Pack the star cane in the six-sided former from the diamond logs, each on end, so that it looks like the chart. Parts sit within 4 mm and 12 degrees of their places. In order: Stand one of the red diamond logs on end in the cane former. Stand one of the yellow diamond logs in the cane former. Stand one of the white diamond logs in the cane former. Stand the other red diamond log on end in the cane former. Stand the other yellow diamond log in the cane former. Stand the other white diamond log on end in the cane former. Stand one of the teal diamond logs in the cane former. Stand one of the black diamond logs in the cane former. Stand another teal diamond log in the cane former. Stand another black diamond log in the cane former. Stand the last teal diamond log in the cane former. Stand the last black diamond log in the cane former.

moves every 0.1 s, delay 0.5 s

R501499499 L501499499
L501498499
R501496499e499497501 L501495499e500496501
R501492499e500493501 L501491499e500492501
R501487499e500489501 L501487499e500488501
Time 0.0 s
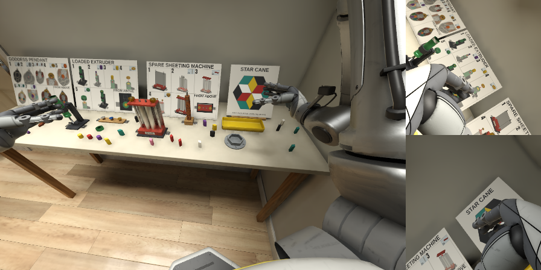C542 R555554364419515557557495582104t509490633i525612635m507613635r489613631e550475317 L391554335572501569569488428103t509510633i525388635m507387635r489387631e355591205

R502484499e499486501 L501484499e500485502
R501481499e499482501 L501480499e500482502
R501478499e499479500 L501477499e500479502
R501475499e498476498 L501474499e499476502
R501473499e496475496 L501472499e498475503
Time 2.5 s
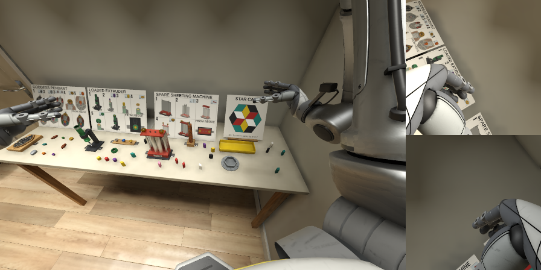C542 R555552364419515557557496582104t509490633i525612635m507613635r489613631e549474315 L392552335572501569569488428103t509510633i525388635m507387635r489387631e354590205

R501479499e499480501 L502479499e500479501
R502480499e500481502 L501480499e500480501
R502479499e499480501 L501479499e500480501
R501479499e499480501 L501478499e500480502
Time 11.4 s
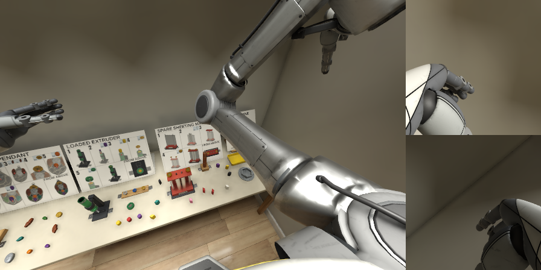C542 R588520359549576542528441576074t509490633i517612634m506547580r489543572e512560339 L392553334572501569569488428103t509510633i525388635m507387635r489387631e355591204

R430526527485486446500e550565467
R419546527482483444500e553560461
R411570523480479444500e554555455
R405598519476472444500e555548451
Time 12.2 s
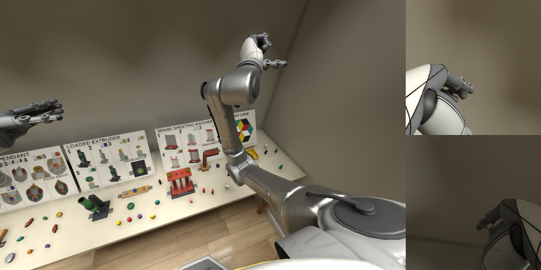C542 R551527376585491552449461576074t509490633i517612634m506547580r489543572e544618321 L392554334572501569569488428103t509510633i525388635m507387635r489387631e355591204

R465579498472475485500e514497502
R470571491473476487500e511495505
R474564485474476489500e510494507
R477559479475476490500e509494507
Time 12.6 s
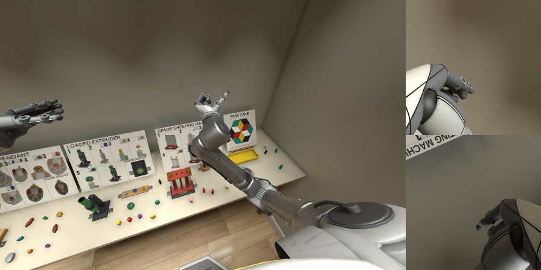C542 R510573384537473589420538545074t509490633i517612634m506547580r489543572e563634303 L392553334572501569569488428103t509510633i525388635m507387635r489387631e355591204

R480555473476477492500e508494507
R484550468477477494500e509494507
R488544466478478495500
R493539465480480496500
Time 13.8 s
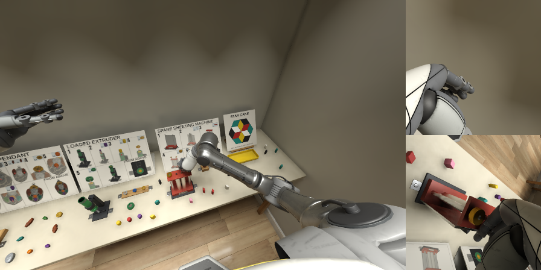C542 R476650359452561563462550422060t509490633i514584638m507547580r489543572e578629306 L392554334572501569569488428103t509510633i525388635m507387635r489387631e355591204

R501505493i504533495
Rt500498500i504525498
R501503491t500501500i501501501
R501499491t501505500i501493501
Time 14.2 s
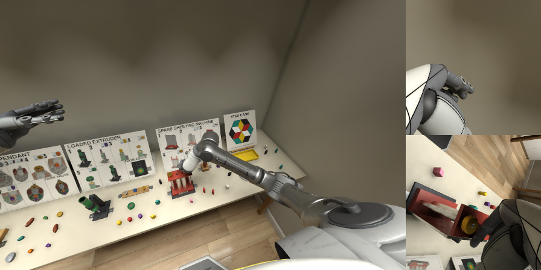C542 R476650357449565556463542417049t510498635i515579637m507547580r489543572e581627309 L392554334572501569569488428103t509510633i525388635m507387635r489387631e355592205

R501491493t501508500i501490500
R501482496t501510500i500497500
R503472499t502510500i500495500
R506464500499500500500t502511500i500497500
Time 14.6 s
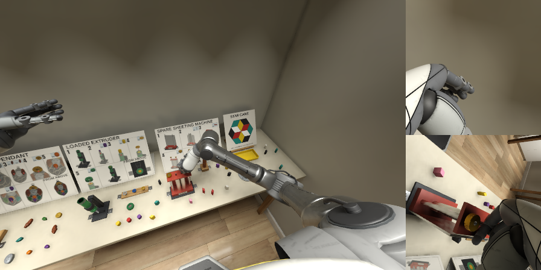C542 R476650357448566554463540416035t512513634i515582635m507547580r489543572e580626308 L392554334572501569569488428103t509510633i525388635m507387635r489387631e355591203

R514466497493501499500t500501499i500497499e503486514
R524477493486502497500t500505499i501492498m500500498r500500498
R530489489483503496500t500502500i500500501m500500501r500500499
R533499488482503496500i499502501m500500501r500500501
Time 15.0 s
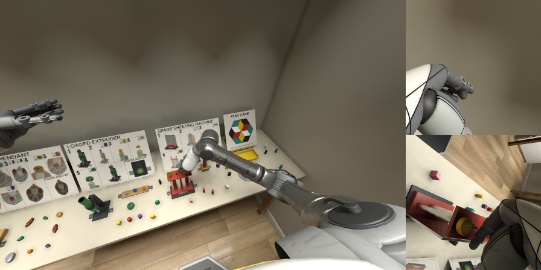C542 R476647355448566554464541416023t514521634i516571635m507547580r489543572e581625311 L392554334572501569569488428103t509510633i525388635m507387635r489387631e355591204

R535509487481502496500t500500501m500500501r500500501
R534516486482502497500t500502501
R532524486484502497500t500502500
R527531486487502497500e514509481
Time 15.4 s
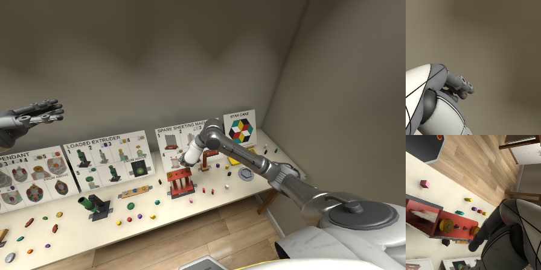C542 R481635353451573548464533413013t515528634i517566635m507547580r489543571e584620315 L392554334572501569569488428103t509510633i525388635m507387635r489387631e355591204

R520537487492502498500
R514540488496501499500
R508542490
R502543492
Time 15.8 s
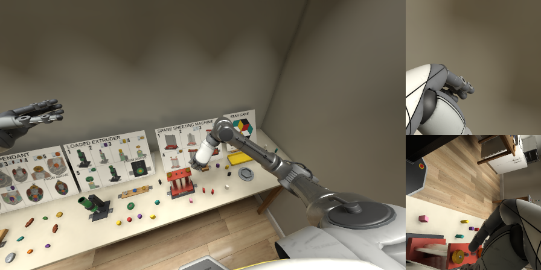C542 R495638347456585529462512408011t515531635i516568636m507547580r489543571e592618312 L392554334572501569569488428103t509510633i525388635m507387635r489387631e355591204

R498540494
R496534496
R496521498
R499508498
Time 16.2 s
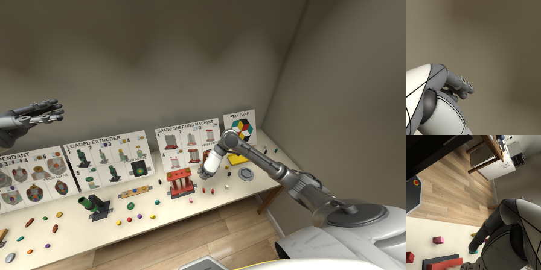C542 R504654341459589519460501408009t516532634i516568636m507547580r489543571e598623303 L392554334572501569569488428103t509510633i525388635m507387635r489387631e355591204

hold
hold
hold
hold
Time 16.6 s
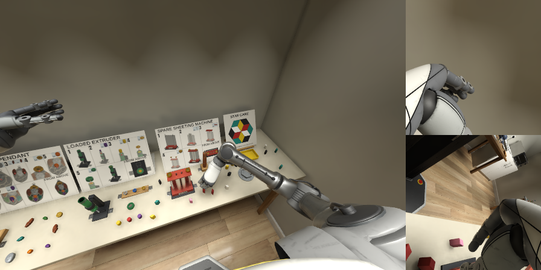C542 R503671339459590518460500408009t516532634i516568636m507547580r489543571e596628298 L392554334572501569569488428103t509510633i525388635m507387635r489387631e355591204

R501507501
R502515503500501500500
R502519503
R502520503500501500500
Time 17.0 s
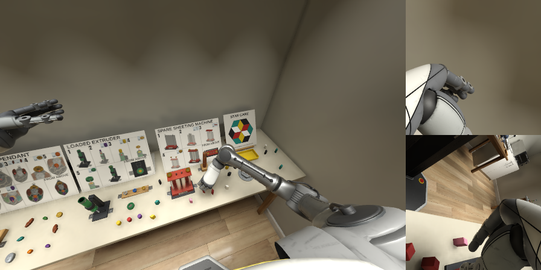C542 R503673338460590518460501408009t516532634i516568636m507547580r489543571e596628297 L392554334572501569569488428103t509510633i525388635m507387635r489387631e355591204

R502519503e493506496
R502515502500501501500
R502509501
hold
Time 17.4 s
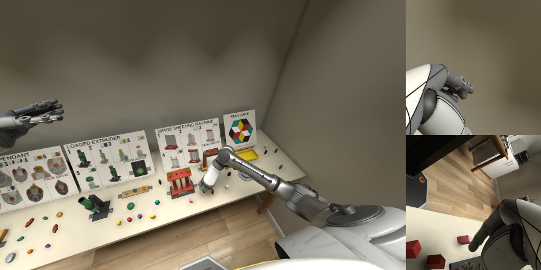C542 R503678339460590519459500409009t516532634i516568636m507547580r489543571e595629297 L392554334572501569569488428103t509510633i525388635m507387635r489387631e355591204

hold
hold
hold
R501503498
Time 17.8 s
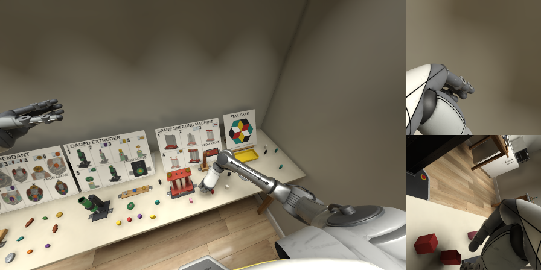C542 R503685341459589518458500409009t516532634i516568636m507547580r489543571e593631295 L392554334572501569569488428103t509510633i525388635m507387635r489387631e355591204

R501506498500501499500
R501508499
R501508500
R501508499
R500506499
R500503499
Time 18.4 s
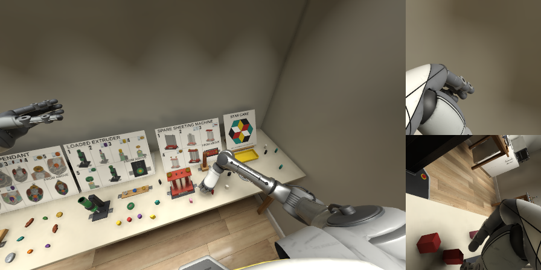C542 R504686341459589519458500409009t516532634i516568636m507547580r489543571e592631295 L392554334572501569569488428103t509510633i525388635m507387635r489387631e355591204

hold
hold
hold
hold
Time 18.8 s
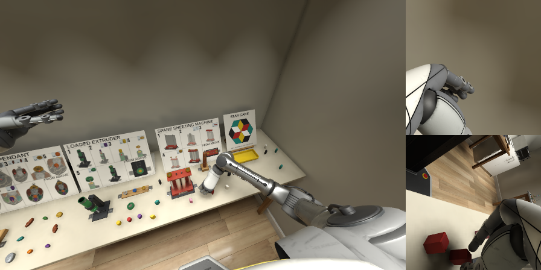C542 R504690341460590519457500410009t516532634i516568636m507547580r489543571e592632294 L392554334572501569569488428103t509510633i525388635m507387635r489387631e355591204

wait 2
Rt500503500i500496500
Rt501505500i501495500
Ri501494500
Rt501504500i501494500
Rt500501500i500498500
Rt501505498i501495498m500500499r500500499
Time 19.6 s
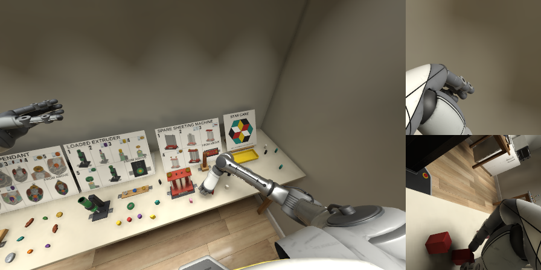C542 R503691341460590519457500410009t516532634i516568636m507547580r489543571e591632294 L392554334572501569569488428103t509510633i525388635m507387635r489387631e355591204

Rt501510497i501491496m500500496r500500497
Rt501512496i502489496r500500497
R501495499t501511497m500500497r500500497
R501489499t501511497m500500497r500500497
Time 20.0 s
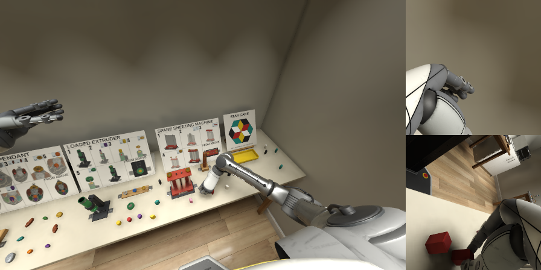C542 R503691341460590519457500410003t516536635i517563636m507547580r489543571e591632294 L392554334572501569569488428103t509510633i525388635m507387635r489387631e355591204

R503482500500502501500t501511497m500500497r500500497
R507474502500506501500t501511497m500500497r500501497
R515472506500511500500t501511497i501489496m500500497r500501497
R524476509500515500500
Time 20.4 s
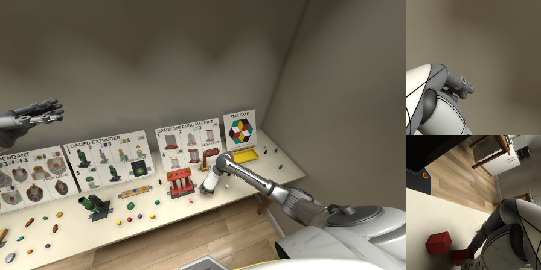C542 R503691341460590519457500410001t516537634i518562635m507547577r489543568e591632294 L392554334572501569569488428103t509510633i525388635m507387635r489387631e355591204

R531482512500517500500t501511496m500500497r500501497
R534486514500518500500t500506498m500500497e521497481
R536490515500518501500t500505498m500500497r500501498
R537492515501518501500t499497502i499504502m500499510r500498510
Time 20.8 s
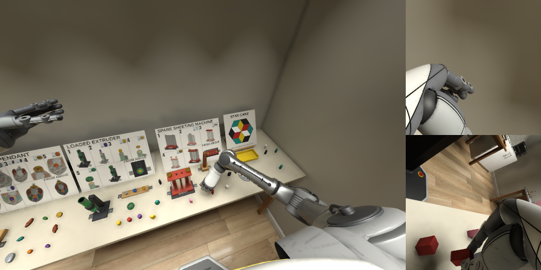C542 R505682341461590522452500412001t516538634i518562635m507547573r489544564e595631294 L392554334572501569569488428103t509510633i525388635m507387635r489387631e355591204

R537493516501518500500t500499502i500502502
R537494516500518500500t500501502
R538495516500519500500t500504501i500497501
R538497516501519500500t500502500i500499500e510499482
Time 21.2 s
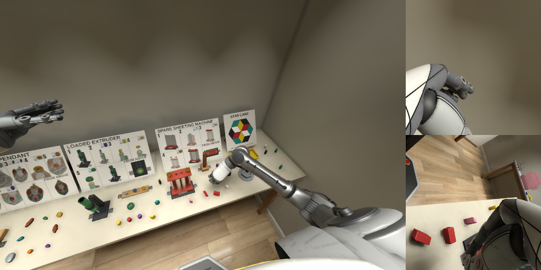C542 R518675347468590530431500427000t517543632i518556633m507548570r489545561e604629288 L392554334572501569569488428103t509510633i525388635m507387635r489387631e355591204

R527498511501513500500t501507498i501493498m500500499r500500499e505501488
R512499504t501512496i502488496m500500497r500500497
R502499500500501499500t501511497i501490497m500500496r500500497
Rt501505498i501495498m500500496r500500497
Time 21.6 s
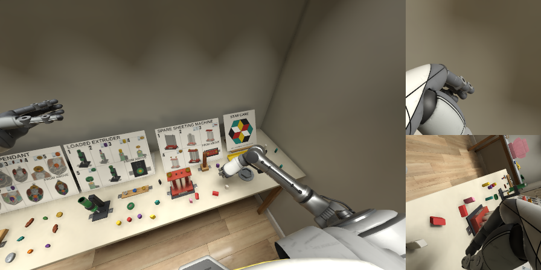C542 R535672355477590538414500449000t517542635i518558635m507547580r489543571e612627280 L391554335572501569569488428103t509510633i525388635m507387635r489387631e355591204

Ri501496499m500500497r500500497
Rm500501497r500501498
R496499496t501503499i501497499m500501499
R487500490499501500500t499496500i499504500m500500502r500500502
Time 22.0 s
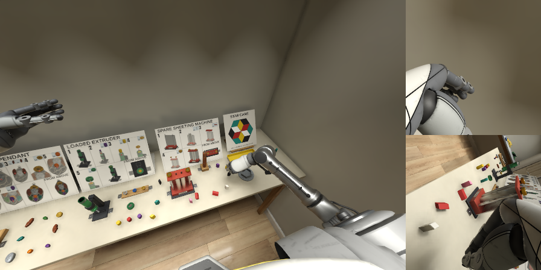C542 R544671359483589541407500462000t517544635i518556636m507547578r489543569e615626275 L391554335572501569569488428103t509510633i525388635m507387635r489387631e354591205

R476501484498502499500t498487499i498514500m500499506r500500504
R467502479497503499500t498485500i498519501m500500506r500500505
R461504475496504499500i499512500m500500502r500500503e477518493
R459506474495505498500t499495500m500500501e472521492
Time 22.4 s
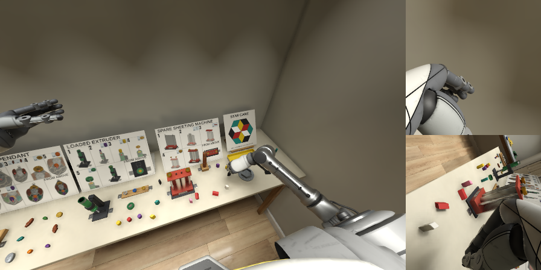C542 R543671359484590541407500462000t517544634i518557636m507547573r489544566e616626275 L391554335572501569569488428103t509510633i525388635m507387635r489387631e355591204

R459508474494506498500e469521493
R460510475494507498500e468520493
R460512477493507499500e466518493
R460515479493506499500e463517493
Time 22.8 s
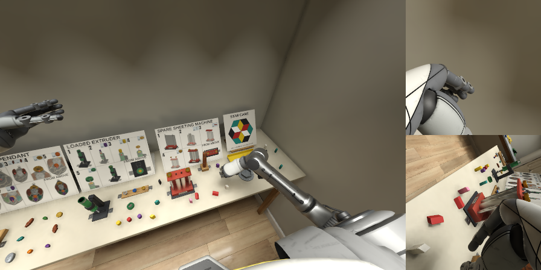C542 R532672352486591538406500466013t515531634i517572636m507547579r489544571e612630273 L391554335572501569569488428103t509510633i525388635m507387635r489387631e355591204

R461518482494506499500
R462521487495505499500
R468521493497503499500
R477517499499502500500
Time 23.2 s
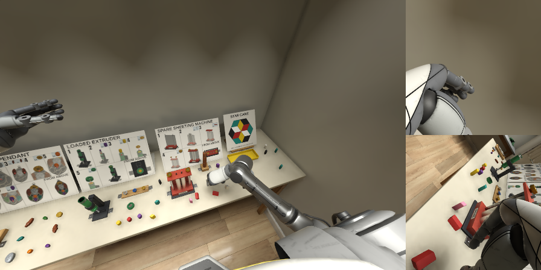C542 R515676341492595531403500475016t515528634i517573636m507547580r489544571e599638270 L391554335572501569569488428103t509510633i525388635m507387635r489387631e355591205

R487512501
R496505501
hold
hold
